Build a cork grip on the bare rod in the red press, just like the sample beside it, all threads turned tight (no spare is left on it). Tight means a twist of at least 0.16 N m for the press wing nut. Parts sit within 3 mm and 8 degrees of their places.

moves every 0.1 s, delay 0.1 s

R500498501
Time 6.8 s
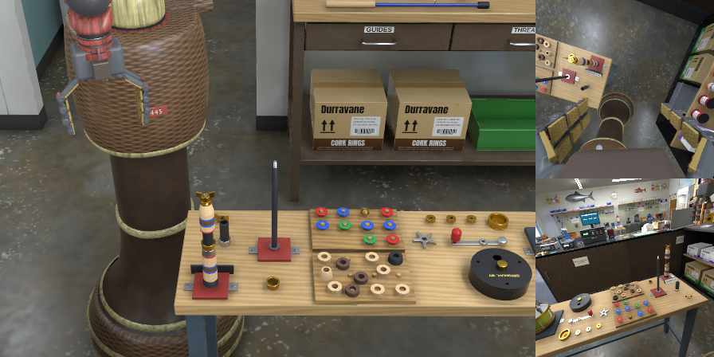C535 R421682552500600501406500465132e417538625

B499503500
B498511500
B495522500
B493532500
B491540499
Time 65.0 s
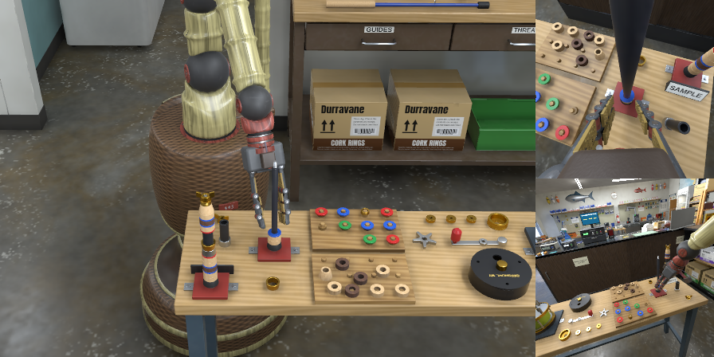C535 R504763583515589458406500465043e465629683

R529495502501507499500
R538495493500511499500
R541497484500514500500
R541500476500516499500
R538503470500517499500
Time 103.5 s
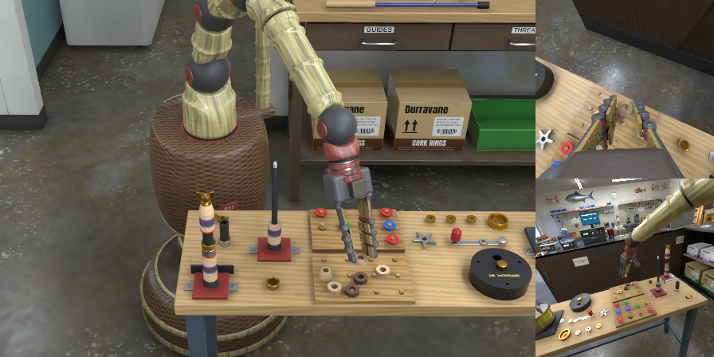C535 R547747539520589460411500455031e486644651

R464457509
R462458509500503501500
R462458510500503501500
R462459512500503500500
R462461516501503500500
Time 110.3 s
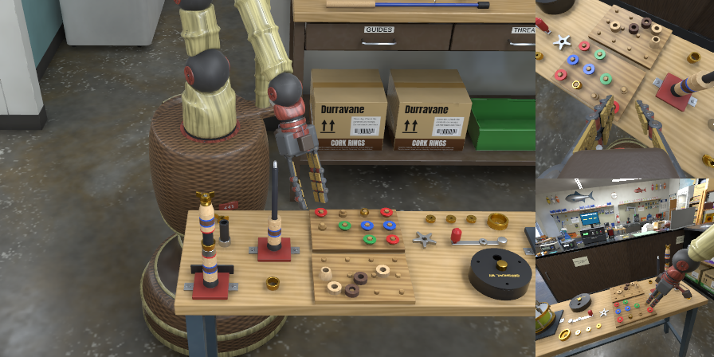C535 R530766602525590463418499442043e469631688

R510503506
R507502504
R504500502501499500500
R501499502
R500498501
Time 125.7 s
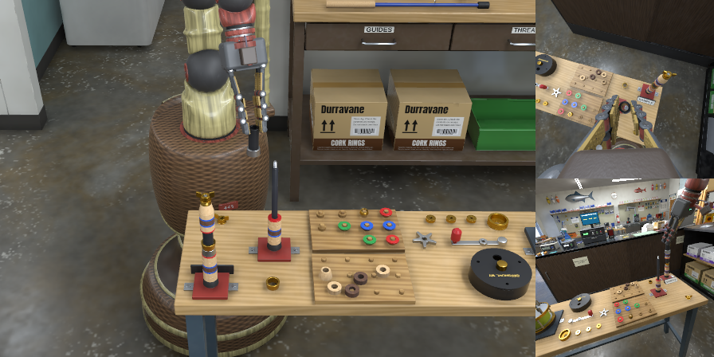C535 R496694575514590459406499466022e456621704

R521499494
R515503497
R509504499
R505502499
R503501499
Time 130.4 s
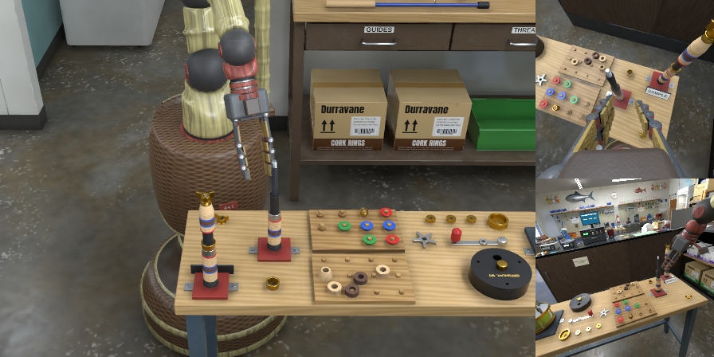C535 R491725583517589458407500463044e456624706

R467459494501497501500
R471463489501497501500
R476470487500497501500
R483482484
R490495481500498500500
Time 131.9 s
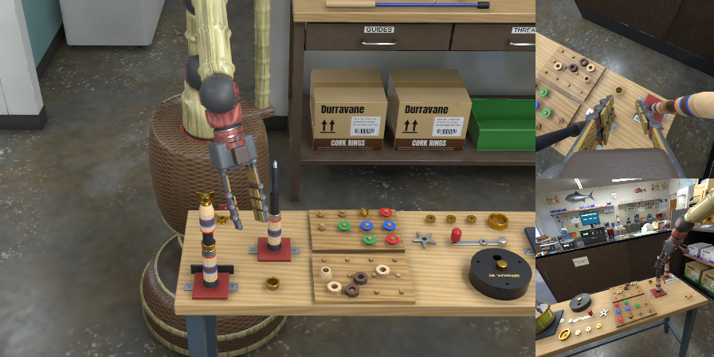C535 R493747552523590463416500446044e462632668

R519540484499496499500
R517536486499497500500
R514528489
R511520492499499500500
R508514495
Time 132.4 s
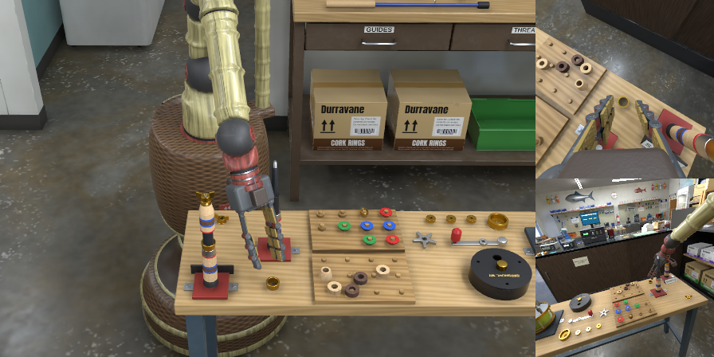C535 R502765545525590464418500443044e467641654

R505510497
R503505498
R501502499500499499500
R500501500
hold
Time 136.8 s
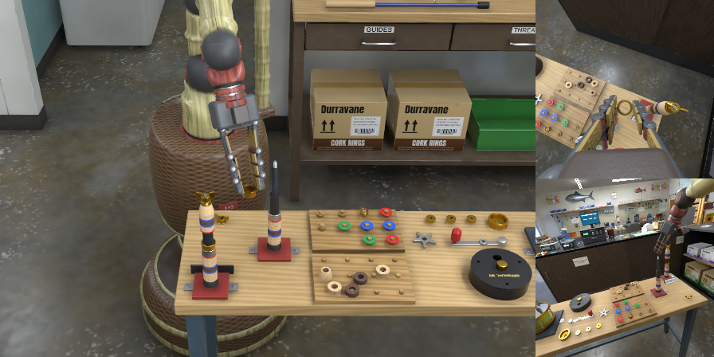C535 R490711553519589459409500459031e460625683

R513474529500503500500
R520487530501503500500
R523496530501503500500
R520503524
R516504518500501500500
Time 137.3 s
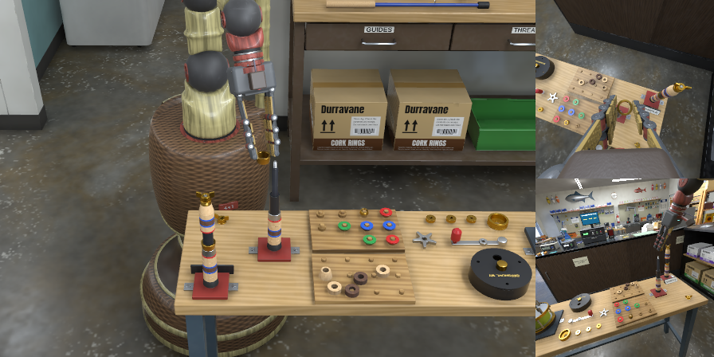C535 R500705568516590458407499464031e459622696

R511504513
R507502509
R504501506
R502500504
R500499502500500499500
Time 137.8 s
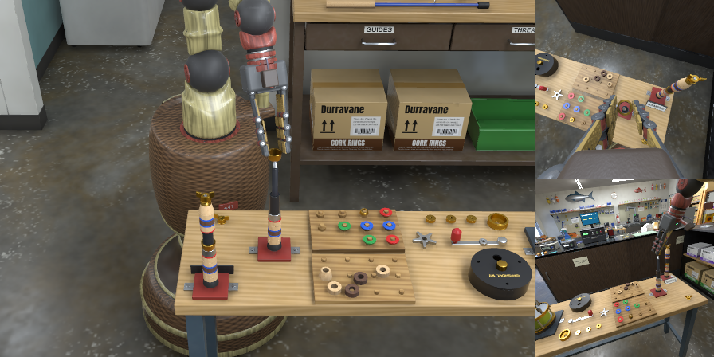C535 R504707573515590458406499465031e459622698

hold
hold
R499504501
R499510501
R499514501
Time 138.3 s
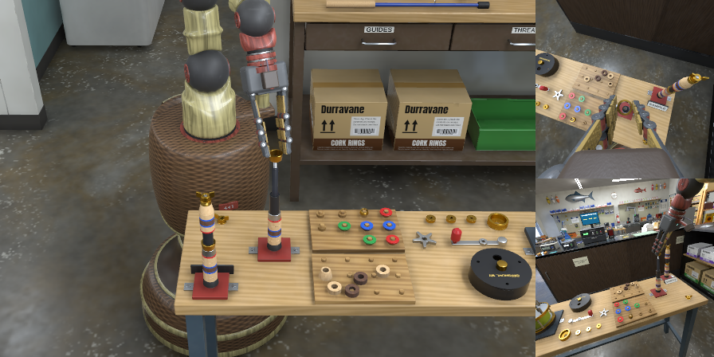C535 R505709573516590458406500465031e459622698

R499513501
R498511501
R498508501
R499510500
R499514500
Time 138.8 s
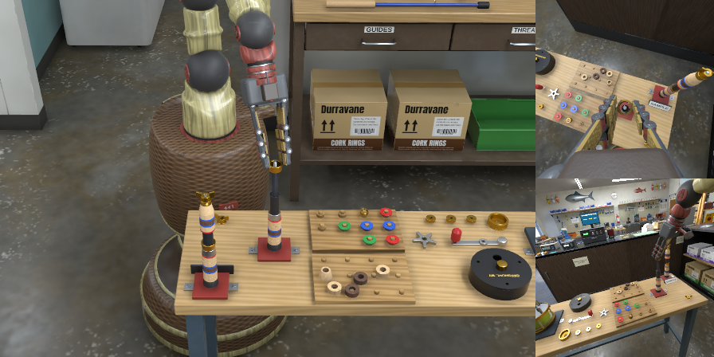C535 R505716573516590458406500465031e459623696

R499520501
R499524501
R499524501
R499522501
R498517501
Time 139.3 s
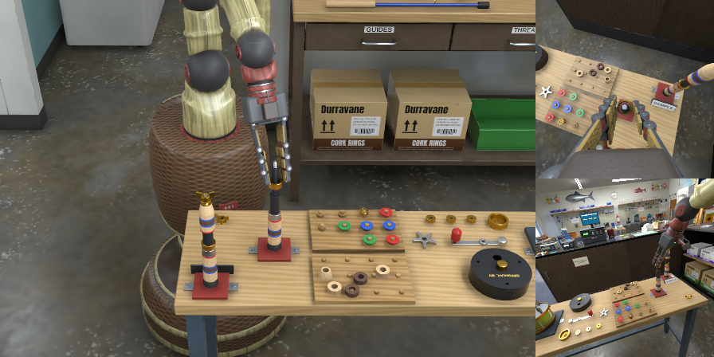C535 R505729573516590458406500465031e461625692

R499512500
R499509500
R499509501
R498514502
R498520502
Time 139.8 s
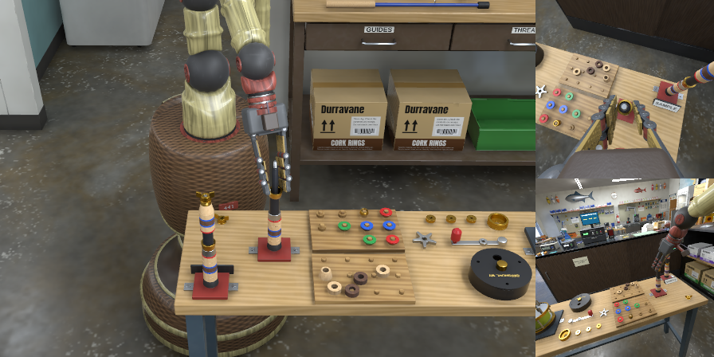C535 R505735573516589458406500465031e462626690

R499522501
R499524500501500500490
R499517499
R499510500
R499505500
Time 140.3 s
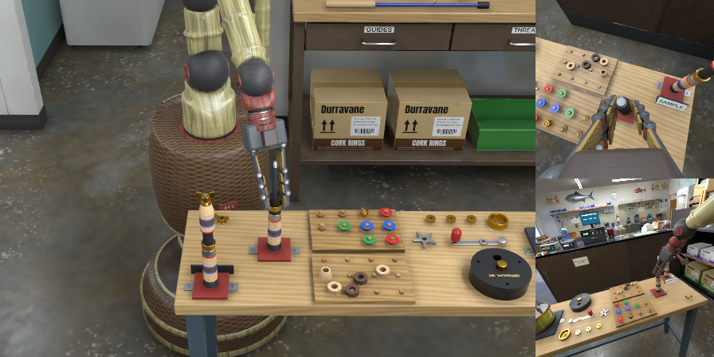C535 R504744573516590459406500465030e463627685

R499502500
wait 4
R499499500500500500514
hold
hold
hold
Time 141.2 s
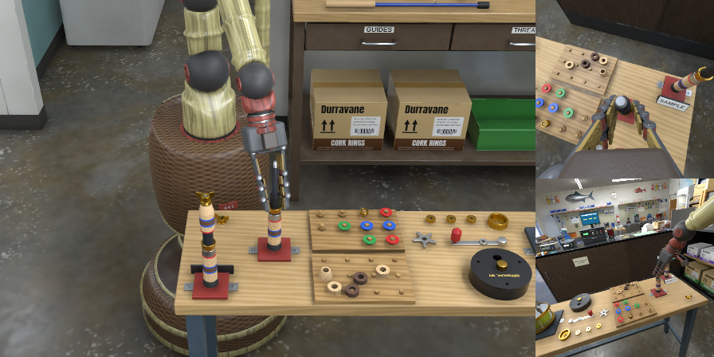C535 R504745573516590459406500465031e463628685

hold
R499497501
R498497505
R495497513
R495497524
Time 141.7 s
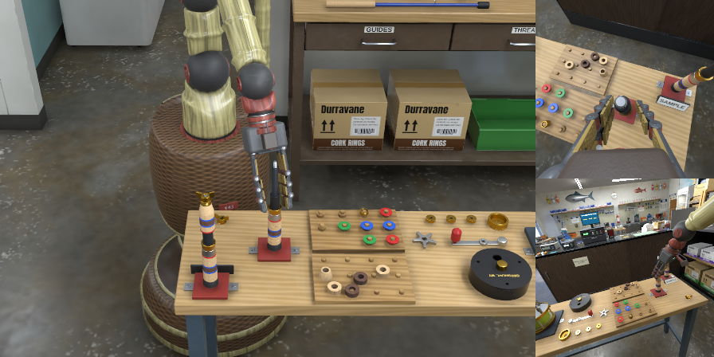C535 R504745574516590459406500465044e463627687

R496498533
R503500535500499500500
R514503531500497500500
R525506522500496500500
R534509513501495500500
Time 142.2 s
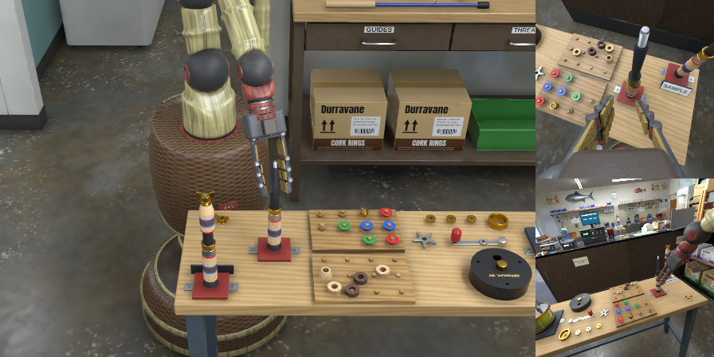C535 R507746590517589458407500462044e460626698

R541511504501494500500
R546513497501493500500
R549514494500492499500
R550513491500491499500
R549512490500491499500
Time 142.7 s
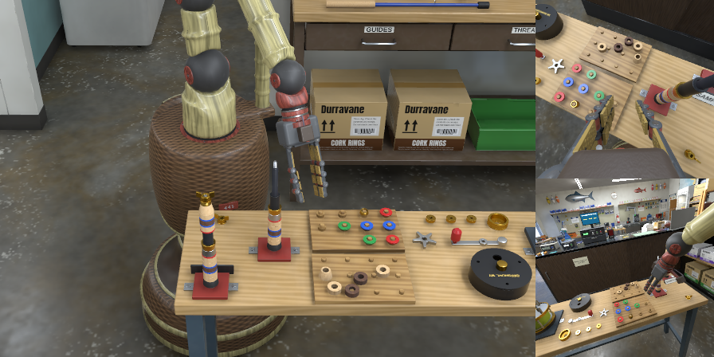C535 R531754590521590461413499451044e471629685

R549512488500491499500
R549513487500491499500
R549513486500492499500
R546512487499493498500
R542510488499493498500
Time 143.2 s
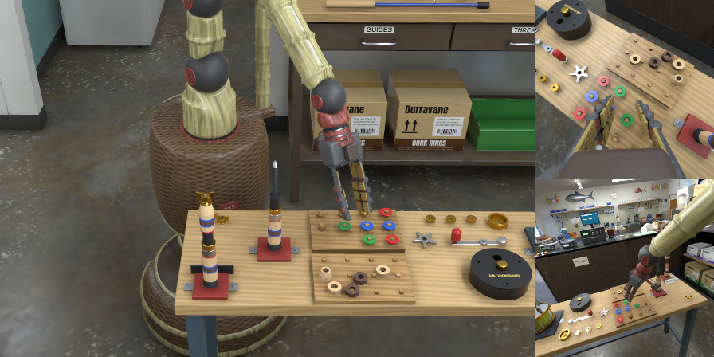C535 R558762584526590465421499439044e487637671

R534508490500495499500
R526506492500496499500
R519503494
R513501495499498499500
R508500497
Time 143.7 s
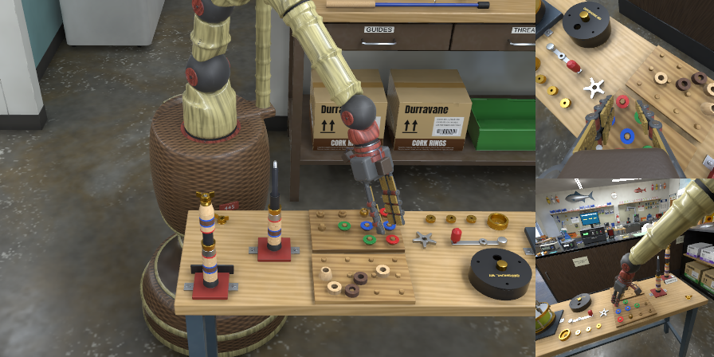C535 R574766580529590467426500433044e495643664

R505500498
hold
hold
R499498501
hold
hold
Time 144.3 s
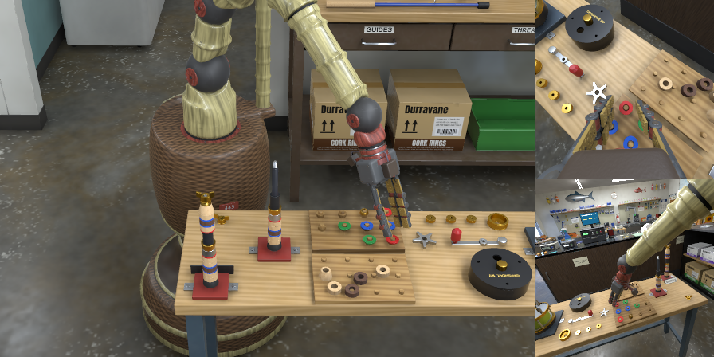C535 R576767579530590467426500432044e496643664

R498503500
R497509499
R497512499
R498511499
R499507500
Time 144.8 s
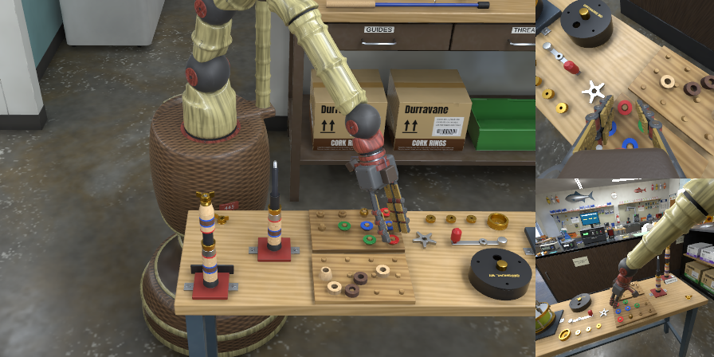C535 R576772578530590467426500432044e498646662

R499503501
R499500501
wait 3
R499498501500500500479
hold
hold
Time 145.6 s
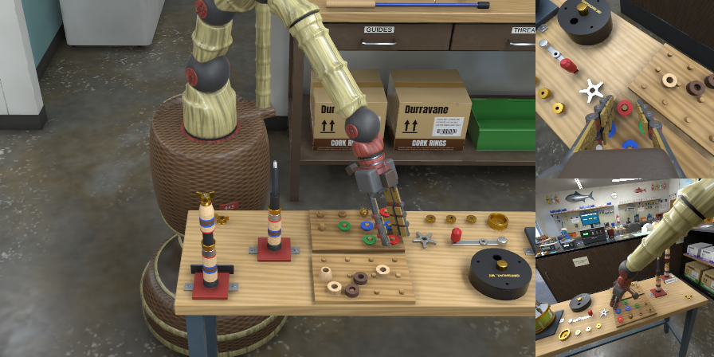C535 R576774578530590467426500432044e498646661

hold
hold
hold
hold
hold
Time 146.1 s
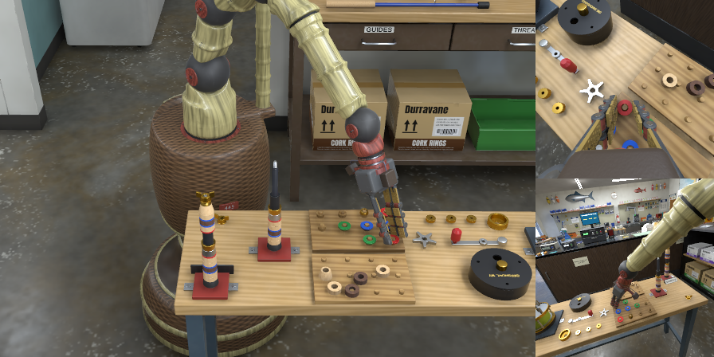C535 R576773578530590467426500432030e498646661

R498498500500500500491
hold
hold
hold
hold
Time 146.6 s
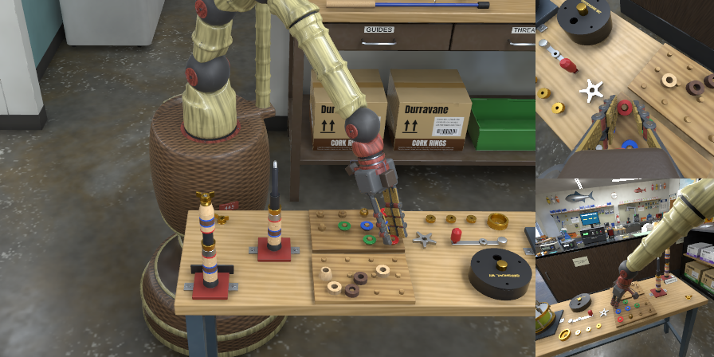C535 R576773578529590467426499432030e498646661

hold
R499498501
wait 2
R497489501
R495479500
R489468500500501499500
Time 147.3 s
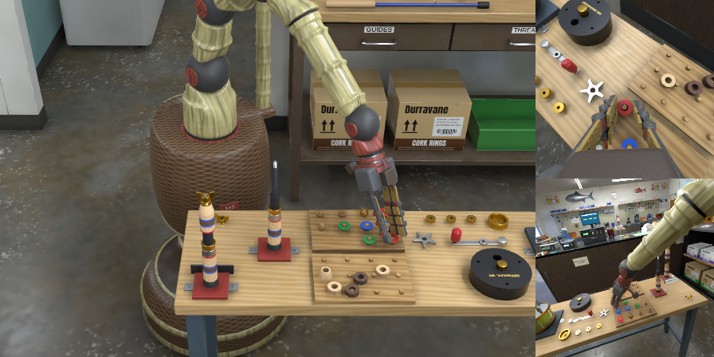C535 R575770578530590467426499432030e497644663

R482462499500503499500
R474457499500504500500
R470455499500505501500
R467455499501506501500
R466456498501507500500
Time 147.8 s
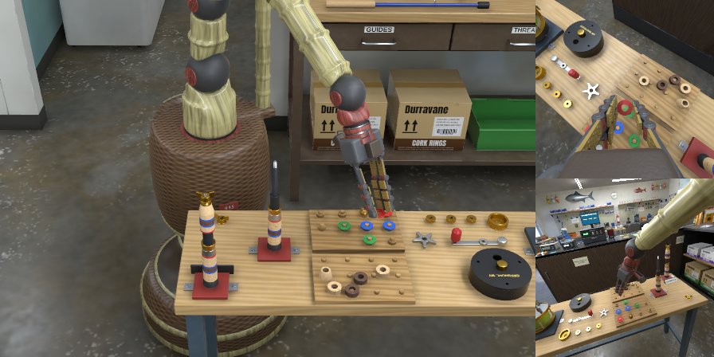C535 R562748577528589465421500438030e484634672

R464458498500508500500
R463458498500508501500
R462459498500508501500
R461460498500508501500
R459461497500508501500
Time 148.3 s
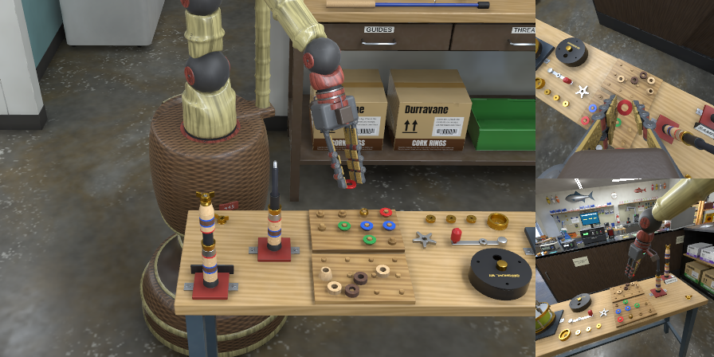C535 R543726576523589461414500450030e471627684

R458463497500508500500
R456466497500507500500
R454470498500507501500
R454476498500506501500
R457482498500505501500
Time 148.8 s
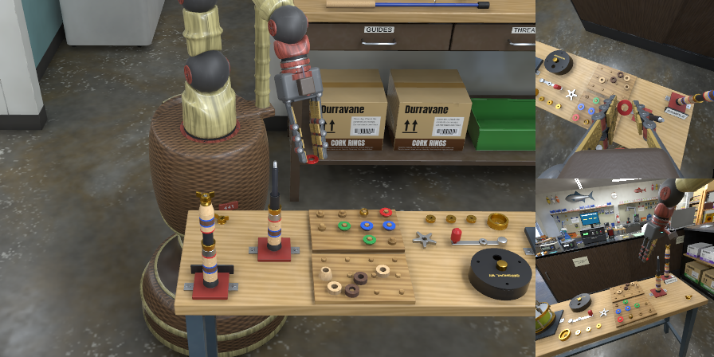C535 R520710574518589459408500461030e462623694

R464489498501504501500
R472495498501503501500
R480499498
R485500499499501500500
R490499500
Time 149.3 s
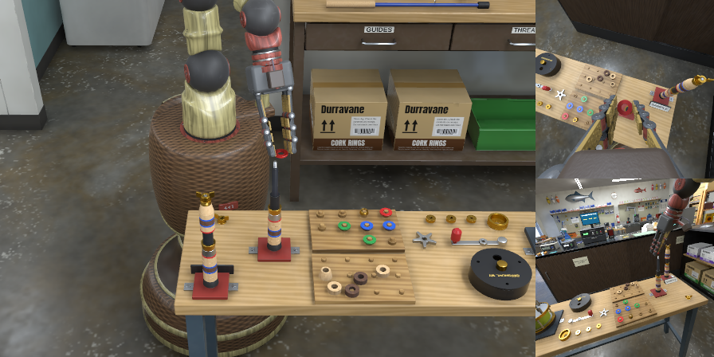C535 R506707573516590459406500465030e459622697

R493499501
hold
hold
hold
R498503501
R498509502
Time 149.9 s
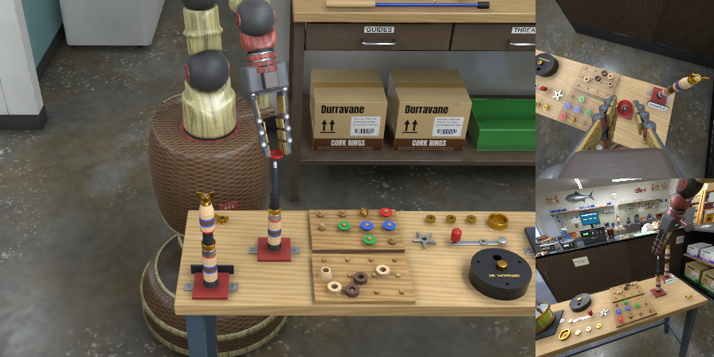C535 R505708573516589458406500465030e459623698

R498514502
R499515501
R499513500
R499510500
R498509501
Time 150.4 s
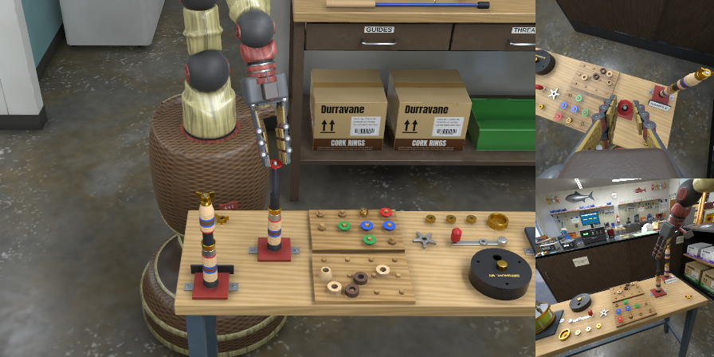C535 R505715573516589458406500465030e459623696

R498509501
R499513500
R499516500
R499521501500500500500
R499523501
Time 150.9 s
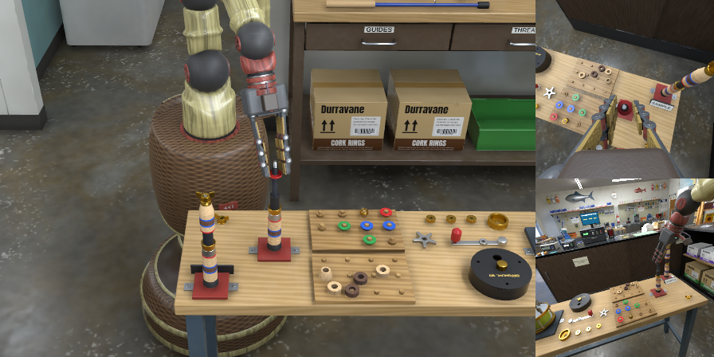C535 R504723573516590458406500465030e460624694

R499523500
R499519500
R499514501
R499509501
R499503501
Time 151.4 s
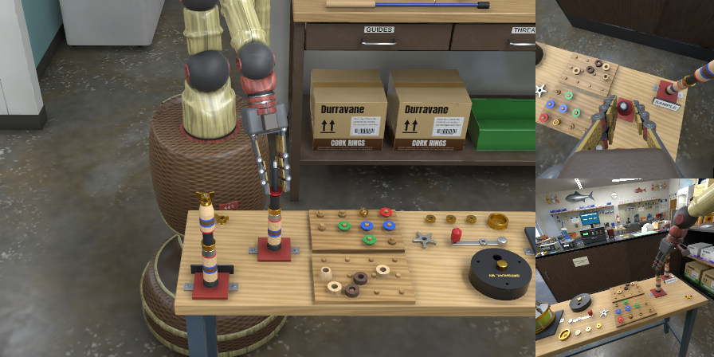C535 R505734573516590459406500465030e462626690

hold
hold
R499499501500500500514
hold
hold
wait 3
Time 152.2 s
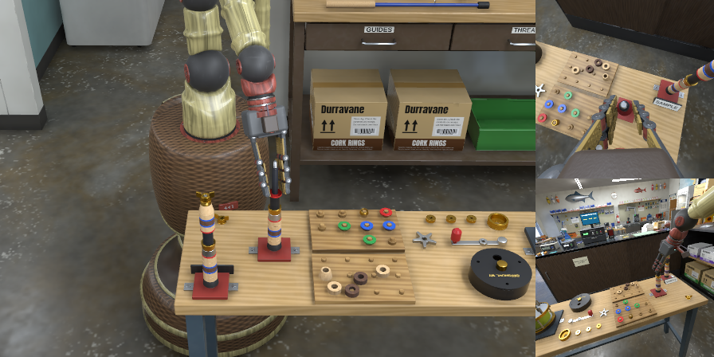C535 R505735573516590458406500465030e462626690

hold
hold
R498498500
hold
R497498505
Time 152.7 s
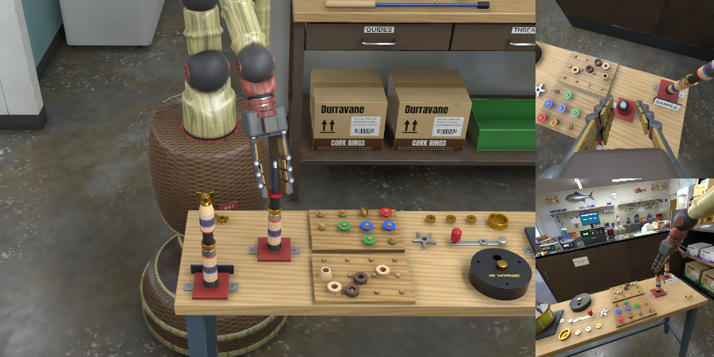C535 R504735573516590458406500465044e462626690

R495497514
R495495524
R498494531
R507495530500498500500
R518495521501496500500
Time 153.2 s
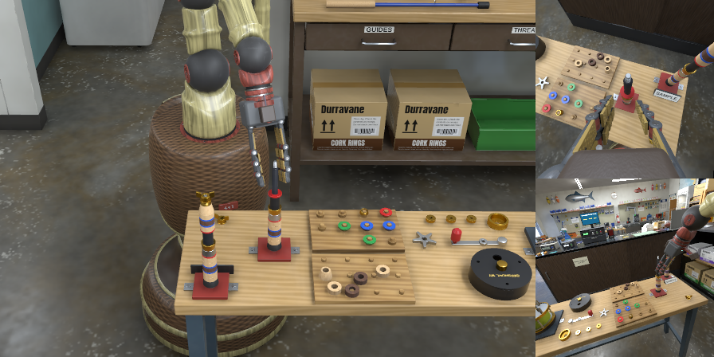C535 R504733585516589458407500464044e458625701

R527498508501495500500
R533503496501493500500
R537509486500491500500
R541515479500488499500
R542520476500487499500
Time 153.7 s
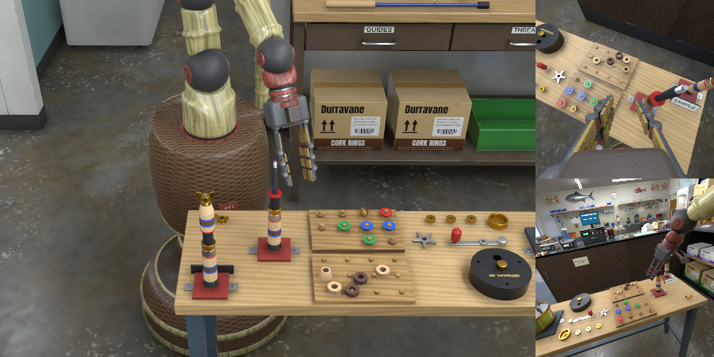C535 R523737582521590462413499450044e464626691

R541523474500486499500
R540524472499485499500
R539524471499485499500
R538524471499485499500
R537525471499486499500
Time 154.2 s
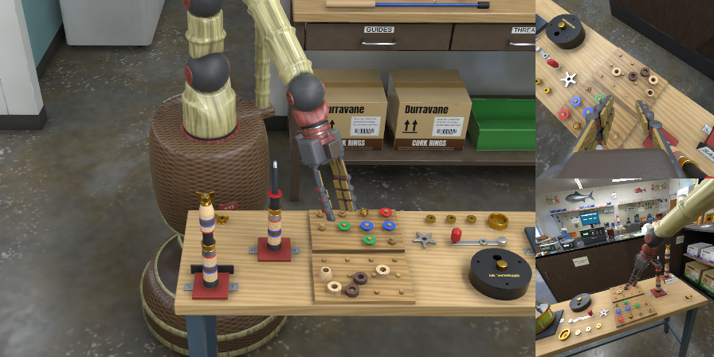C535 R546751567530590469429500429044e479635667

R536525471499487499500
R534523473499488499500
R528519477499490499500
R521514482499493499500
R515509486499496499500
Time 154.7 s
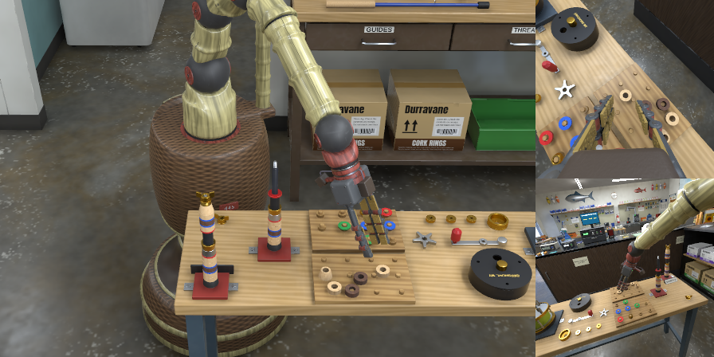C535 R563764554536590476445500417044e490648649

R511506491499498499500
R507504494499498499500
R503502496
R501500497
hold
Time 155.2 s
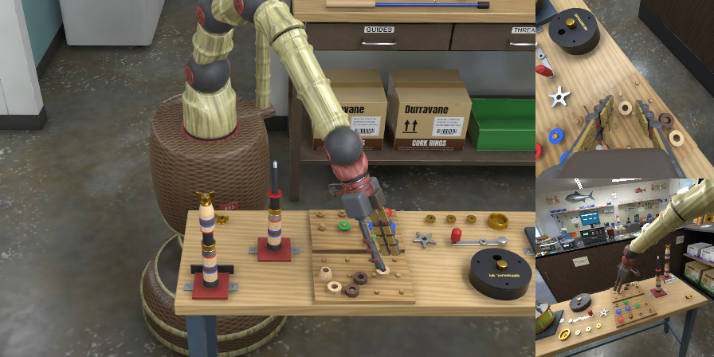C535 R567767551537590476447499415044e493652646

R499498501
hold
hold
R498504501
R498509501
